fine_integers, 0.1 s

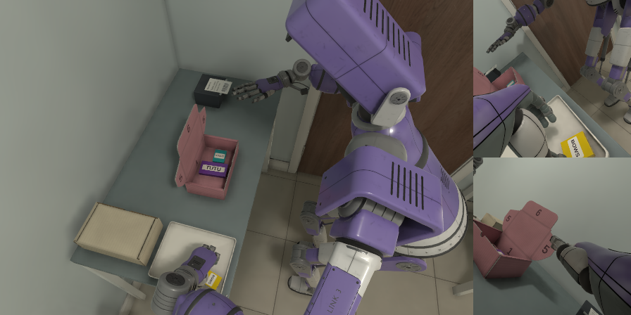R 440 -287 837, 45 35 -82, 64 52 57, 28, tips 55 104 74, 26 139 102, 4 153 102, -18 145 97. L 380 339 803, 0 -1 -100, 10 99 -1, 50, tips 15 -14 124, 21 -79 126, 4 -79 125, -12 -80 122. Base. Camera 236 501 1670, 18 -53 -83, -95 -32 -1
43984,-28676,83671,11906,25027,7783,2756,5523,10356,7423,2600,13896,10241,411,15328,10193,-1775,14475,9741,38042,33910,80284,1579,31356,-142,5045,1480,-1382,12423,2130,-7912,12557,387,-7942,12525,-1221,-8015,12183,0,0,0

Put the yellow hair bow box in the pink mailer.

43996,-28700,83661,11907,25028,7778,2849,5614,10356,7475,2679,14350,9689,413,15343,10176,-1785,14489,9725,37540,35134,79979,2613,31280,11,5068,1492,-1399,12423,2127,-7853,12558,391,-7916,12523,-1219,-8033,12185,12,0,-1
